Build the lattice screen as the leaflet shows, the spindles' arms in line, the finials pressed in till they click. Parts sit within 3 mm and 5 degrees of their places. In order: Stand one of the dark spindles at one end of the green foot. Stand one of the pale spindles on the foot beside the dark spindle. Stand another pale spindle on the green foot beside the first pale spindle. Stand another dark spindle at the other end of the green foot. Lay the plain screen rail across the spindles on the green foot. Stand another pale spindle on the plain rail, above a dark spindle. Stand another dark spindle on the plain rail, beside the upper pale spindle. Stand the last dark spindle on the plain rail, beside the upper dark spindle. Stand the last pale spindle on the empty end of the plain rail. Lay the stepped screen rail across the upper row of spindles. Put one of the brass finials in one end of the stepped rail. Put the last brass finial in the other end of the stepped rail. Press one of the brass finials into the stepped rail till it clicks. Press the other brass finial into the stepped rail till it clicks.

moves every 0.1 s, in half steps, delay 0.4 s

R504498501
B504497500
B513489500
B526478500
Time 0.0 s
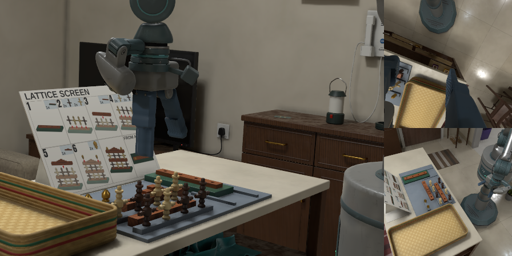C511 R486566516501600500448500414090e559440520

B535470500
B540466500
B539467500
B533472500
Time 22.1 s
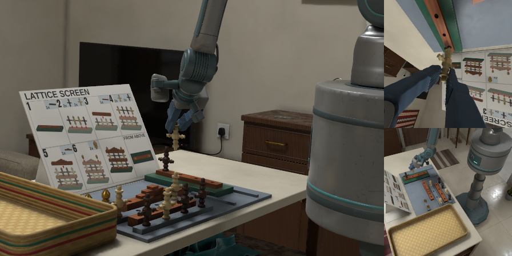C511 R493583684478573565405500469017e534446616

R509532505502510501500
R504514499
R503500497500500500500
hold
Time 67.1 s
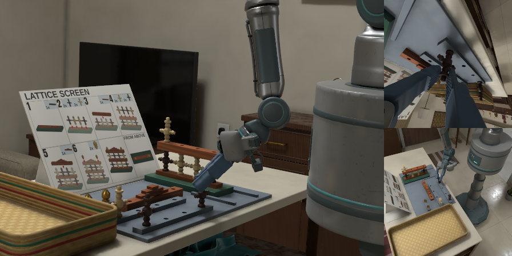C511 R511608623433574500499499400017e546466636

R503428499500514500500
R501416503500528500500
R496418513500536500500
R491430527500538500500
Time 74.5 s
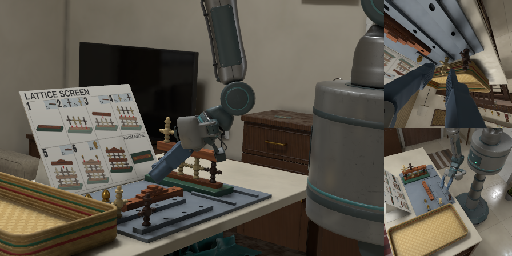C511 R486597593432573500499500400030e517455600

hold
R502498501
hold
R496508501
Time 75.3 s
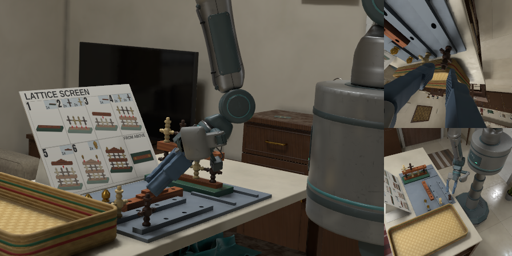C511 R486600582433573487518499402030e514459597

R496506501500500500500
hold
R503498499
hold
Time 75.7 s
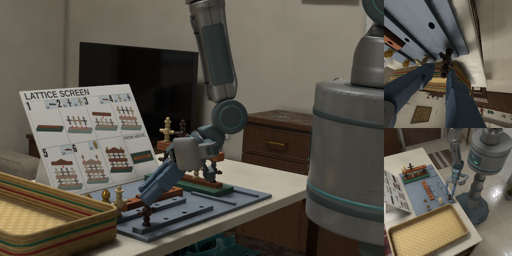C511 R482606582433573487518499402030e512465597

hold
hold
R504498501
hold
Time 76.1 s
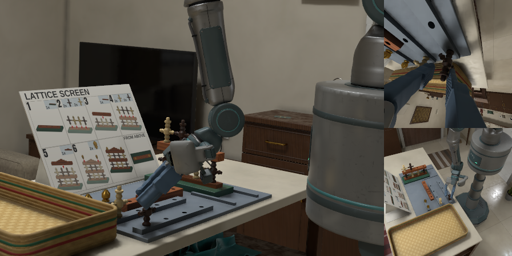C511 R481608582433573487518499402030e511466596

R504498501
hold
hold
R503498499500500500470
hold
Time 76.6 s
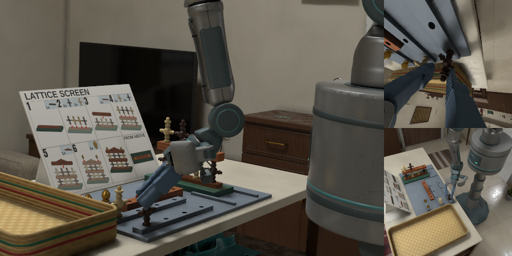C511 R481608582433573487518499402030e512466597

hold
hold
hold
hold
R502494501
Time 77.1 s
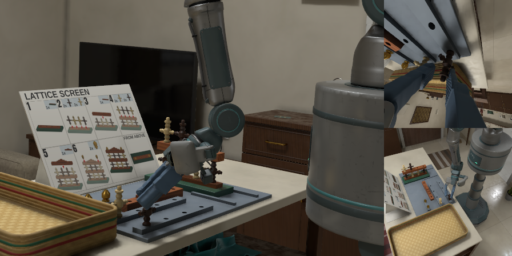C511 R481608582433573487518499402024e512467597

R502474501
R502450501500502500500
R502422501500514500500
R504404508500526500500
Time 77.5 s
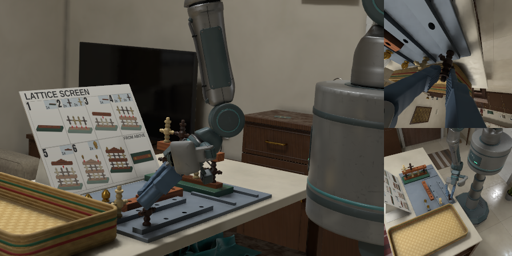C511 R481608582433573487518499402017e512467597

R508410528500534500500
R512426553500538500500
R517444580500540500500
R522456596502540501500
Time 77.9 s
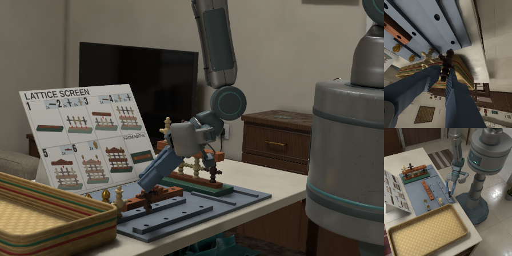C511 R481596583432573491511499401017e514457594

R526464604502540501500
R528468606502540501500
R529468607502540501500
R529468607502538501500
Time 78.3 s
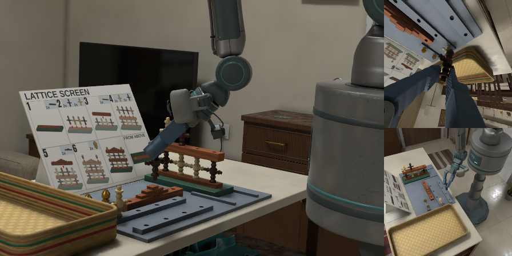C511 R484581596433573510484499401017e521440591

R527466608500538500500
R527466608501540498500
R529468607503540499500
R530468605503540499500
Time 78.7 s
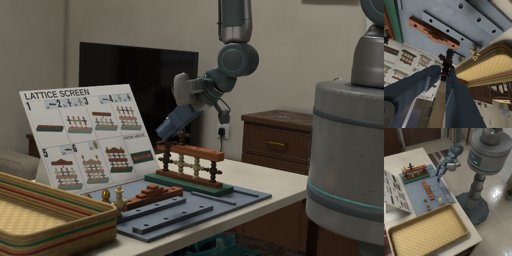C511 R489574618438573529456499410017e529433598

R529468607502540501500
R528466606502540501500
R529470603503540499500
R530478599501540498500
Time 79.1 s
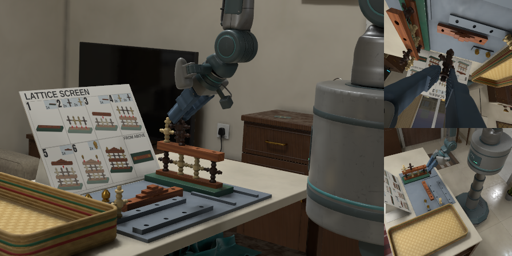C511 R496568641449573545433499426017e538427602

R531494591501540498500
R530514580502538501500
R528546560502536501500
R528568541503534499500
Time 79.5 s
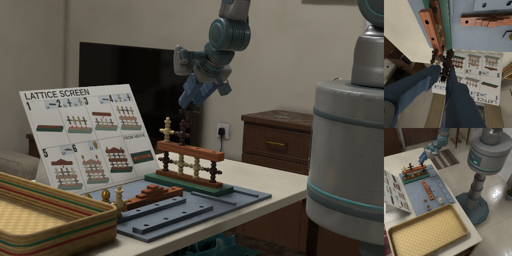C511 R502562664465573558414499448017e545424606

R520566523503524499500
R511550510503514499500
R506526500
hold
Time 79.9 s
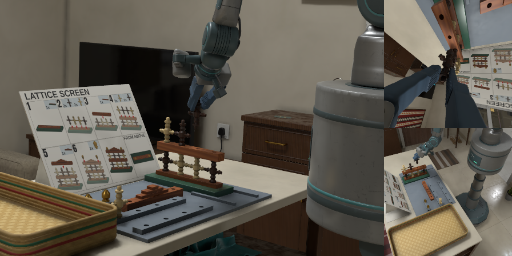C511 R508568680482573566404499474017e544429612

R501498496
hold
hold
hold
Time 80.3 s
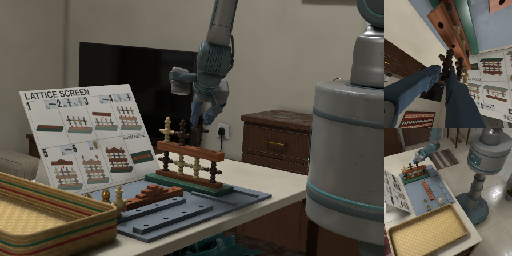C511 R510577682488572568401500483017e539439616

hold
R499496496
hold
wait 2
R501502496498502499500
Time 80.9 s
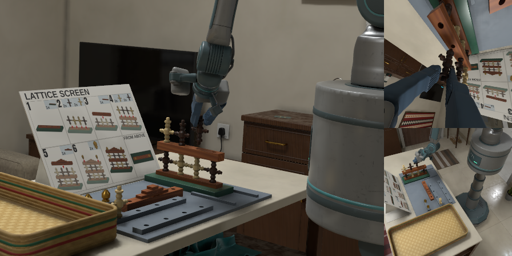C511 R510577682488573568401500483017e539440616

R499508496499506497500
R499512497499506496500
R499514497501506496500
R501518498
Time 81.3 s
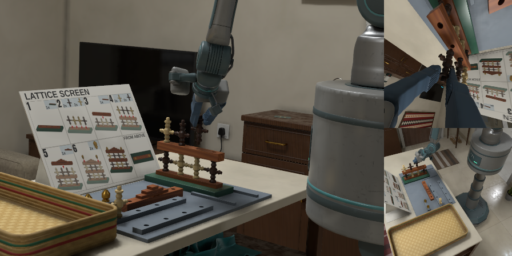C511 R510577682488573568401500483017e539440616

R503516499
R503510497
hold
hold
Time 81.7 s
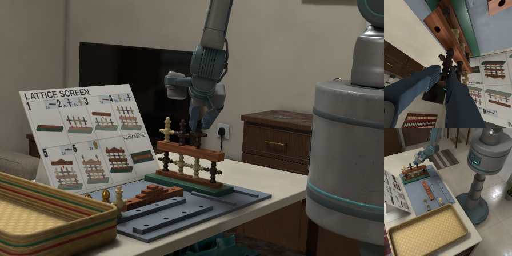C511 R510581682493573568401503487017e536442616

hold
R501500496500500500513
hold
hold
R501498498
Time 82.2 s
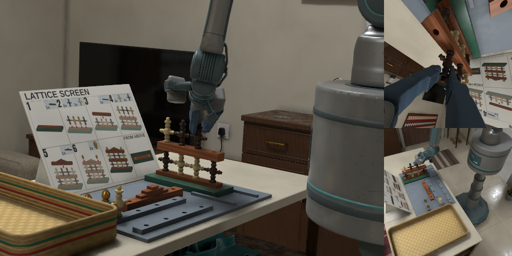C511 R510583682493573568401503487017e535445617

hold
R497498497
R495486490500498500500
R496466480
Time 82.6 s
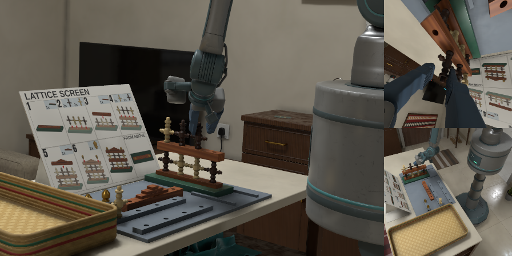C511 R510583682493573568401503487030e535445617

R489452465499490502500
R477454450499476502500
R467468440500466500500
R465490435500464500500
R466508432499462502500
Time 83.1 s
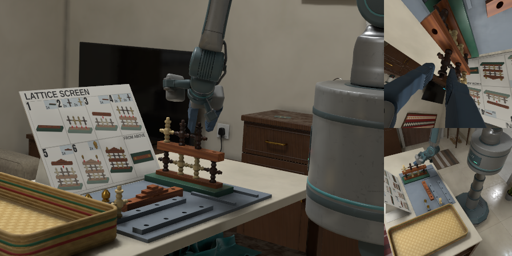C511 R508579679492573568401502486030e536439613

R466518432499462502500
R469520430499462502500
R469522428499462502500
R469522428499462502500
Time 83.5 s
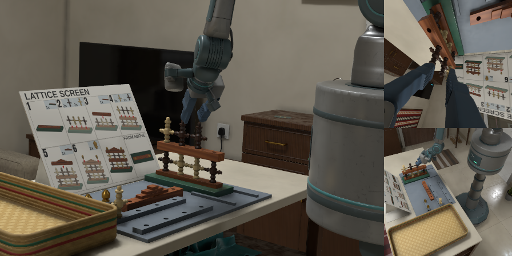C511 R502574669478573564406502466030e536435609

R469522428499462502500
R470524427499462502500
R469524428499462502500
R471524429499462502500
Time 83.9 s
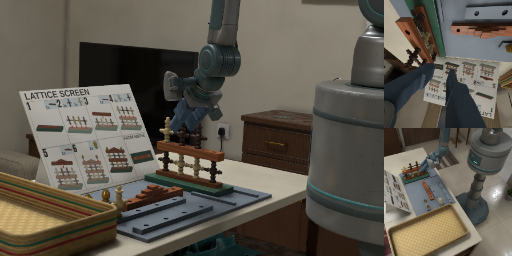C511 R495578654460573556419501441030e533437608

R472522427499462502500
R472522427499462502500
R472524427499462502500
R472524427499462502500
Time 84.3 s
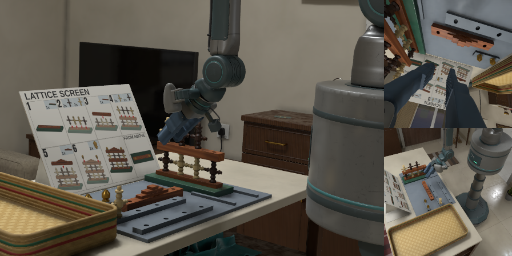C511 R488584639446573542439501421030e529442607

R472522427497462501500
R471522429497462501500
R473522430499462502500
R473522430499462502500
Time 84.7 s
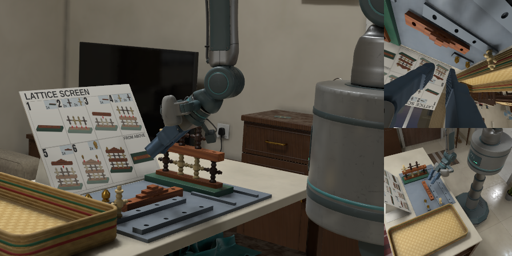C511 R481589624436572526463500407030e524447605

R474520432499464502500
R480518440499470502500
R487512458499478502500
R494506475499486502500
